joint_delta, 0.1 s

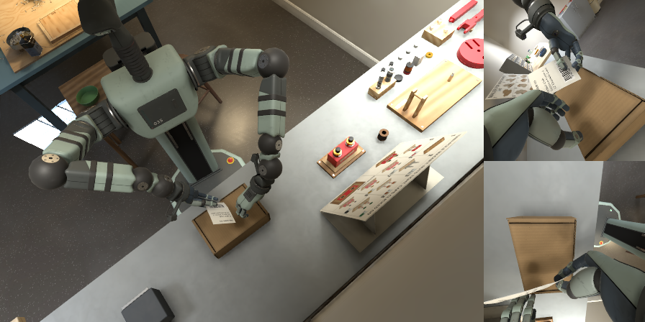R joints 128 25 46 122 22 -3 142, 464 -11 157, 59 71 -39, -42 -14 -90, 4, tips 10 38 103, 17 42 105, 3 68 105, -10 51 102. L joints 122 28 40 93 13 -34 -92, 519 89 139, 1 0 -100, -11 99 0, 39, tips 12 -13 104, 18 -65 105, 4 -66 105, -11 -66 102. Torso joints 773. Base. Camera 903 20 1170, -46 11 -88, 49 86 -15

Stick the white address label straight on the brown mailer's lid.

R500500500500500500500496t504505499i499496499m500500500r500500500 L500500500500500500500499t500500500i500499500m500500500r500500500 B500500500
